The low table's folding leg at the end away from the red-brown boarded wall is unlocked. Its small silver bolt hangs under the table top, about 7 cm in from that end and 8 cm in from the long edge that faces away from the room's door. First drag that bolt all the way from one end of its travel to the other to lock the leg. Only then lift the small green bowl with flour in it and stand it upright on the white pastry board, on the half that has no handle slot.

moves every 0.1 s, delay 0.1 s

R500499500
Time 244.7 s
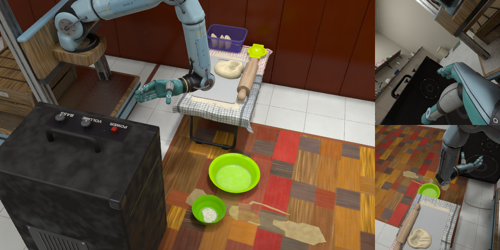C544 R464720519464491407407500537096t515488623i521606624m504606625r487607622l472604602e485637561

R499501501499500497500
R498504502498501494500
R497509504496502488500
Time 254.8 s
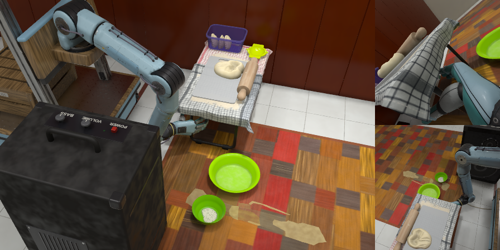C544 R501804589536518592593500464096t515488623i521606624m504606625r487607622l472604602e476709529

R484499506
R483499506i500497501
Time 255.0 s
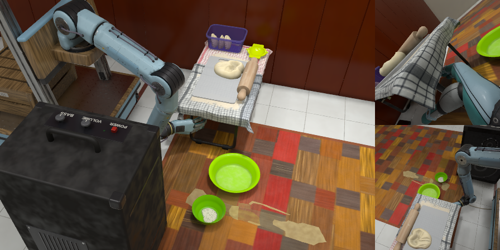C544 R499804590536518592593500464096t515488623i521609623m504606625r487607622l472604602e476710529

R483499505i500496502
R487499504i500495502
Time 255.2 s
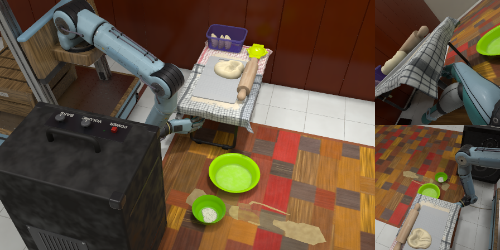C544 R496804591536518592593500464096t515488623i521609623m504606625r487607622l472604602e476711529

Ri500494502
Ri500493503
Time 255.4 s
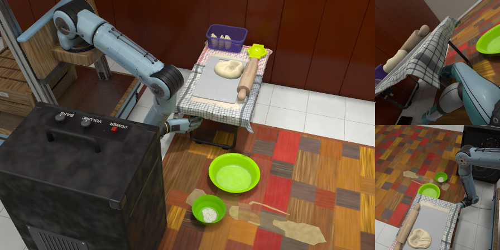C544 R494804591536518592593500463096t515488623i521610623m504606625r487607622l472604602e475711529

hold
Ri500490504
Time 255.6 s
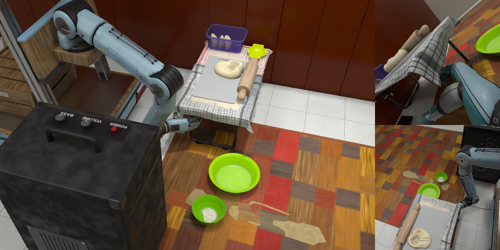C544 R494804591536518592593500463096t515488623i521611622m504606625r487607622l472604602e475711529

Ri500489504
R498499500t500501500i500492503m500498500r500498500l500499501
R500499492t500505501i500495502m500495500r500495500l500496502
R502500481t500508501m500492500r500492500l500494503
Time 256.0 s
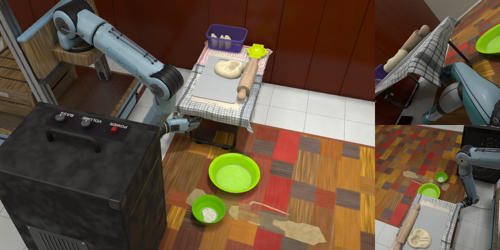C544 R494804591536517592593500464096t515489623i521610622m504605625r488606622l472604603e475711528

R502500466t500510501i500496502m500490500r500490500l500493504
R501500456t500511501m500489500r500489500
